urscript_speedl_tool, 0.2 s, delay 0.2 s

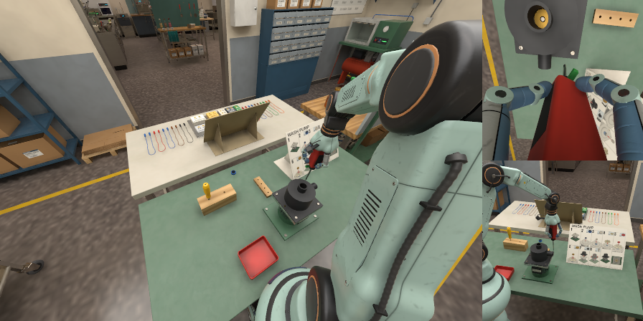R 305 481 455, 1 100 0, -8 0 100, 36, tips 0 -22 144, 25 12 145, -25 12 145. Base. Camera 790, 0 72 69, 100 0 0

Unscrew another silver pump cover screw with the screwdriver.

speedl(in_tool([-0.045, -0.176, 0.008, 0.00, 0.00, 0.00]), a=5)
rq_move(217)
set_thumb([0.000, 0.000, 0.000])
set_index([0.000, 0.000, 0.000])
set_middle([0.000, 0.000, 0.000])
set_base([0.000, 0.000, 0.00])
